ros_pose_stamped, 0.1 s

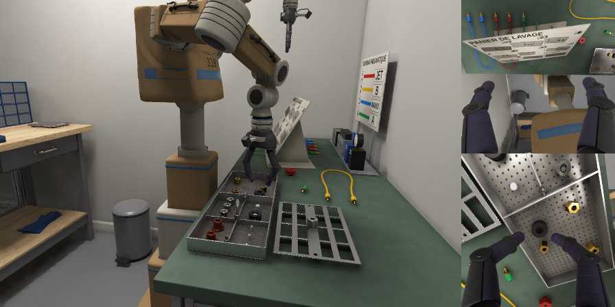R 303 -329 943, 0 0 -100, -86 51 0, 38, tips 0 -28 146, 0 27 147. L 374 167 1357, 0 0 -100, 0 -100 0, 126, tips 0 75 146, 0 -74 147. Base. Camera 340 -1101 1218, -15 96 -25, 99 16 1
right_pose: {position: {x: 0.3031, y: -0.3294, z: 0.9434}, orientation: {x: -0.496, y: 0.869, z: 0.001, w: 0.001}}
right_gripper: {position: 0.0384}
right_thumb: {thumb_x: 0.0000, thumb_y: -0.0281, thumb_z: 0.1461}
right_index: {index_x: 0.0000, index_y: 0.0269, index_z: 0.1471}
left_pose: {position: {x: 0.3744, y: 0.1670, z: 1.3566}, orientation: {x: -1.000, y: 0.000, z: 0.001, w: 0.001}}
left_gripper: {position: 0.1261}
left_thumb: {thumb_x: 0.0000, thumb_y: 0.0746, thumb_z: 0.1460}
left_index: {index_x: 0.0000, index_y: -0.0741, index_z: 0.1465}
base: {forward: 0.0000, left: 0.0000, turn_left: 0.000}

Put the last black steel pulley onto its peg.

right_pose: {position: {x: 0.3028, y: -0.3238, z: 0.9329}, orientation: {x: -0.498, y: 0.867, z: 0.003, w: 0.000}}
right_gripper: {position: 0.0383}
right_thumb: {thumb_x: 0.0000, thumb_y: -0.0274, thumb_z: 0.1460}
right_index: {index_x: 0.0000, index_y: 0.0270, index_z: 0.1470}
left_pose: {position: {x: 0.3744, y: 0.1665, z: 1.3566}, orientation: {x: -1.000, y: 0.000, z: 0.001, w: 0.000}}
base: {forward: 0.0000, left: 0.0001, turn_left: 0.000}
